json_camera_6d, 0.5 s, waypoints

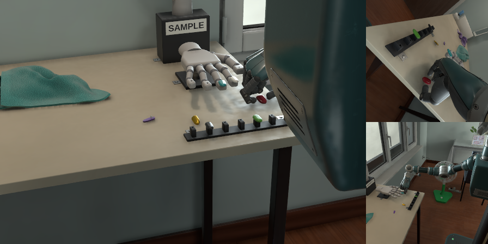R 174 -46 1251, -8 78 62, -89 23 -40, 16, tips 17 25 106, 17 68 107, 6 43 74, -10 40 66, -22 39 60. Base. Camera 534, -2 -89 -46
{"arm": {"position": [0.174, -0.046, 1.251], "rotation": [0.454, 0.584, -0.673, -0.887, 0.231, -0.399], "gripper": 0.016, "thumb": [0.017, 0.025, 0.106], "index": [0.017, 0.068, 0.107], "middle": [0.006, 0.043, 0.074], "ring": [-0.010, 0.040, 0.066], "little": [-0.022, 0.039, 0.060]}, "base": [0.000, 0.000, 0.000]}

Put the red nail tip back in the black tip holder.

{"arm": {"position": [0.175, -0.043, 1.252], "rotation": [0.451, 0.587, -0.672, -0.888, 0.223, -0.402], "gripper": 0.010, "thumb": [0.018, 0.030, 0.106], "index": [0.018, 0.063, 0.107], "middle": [0.006, 0.043, 0.075], "ring": [-0.010, 0.040, 0.066], "little": [-0.021, 0.039, 0.060]}, "base": [0.000, 0.000, 0.000]}
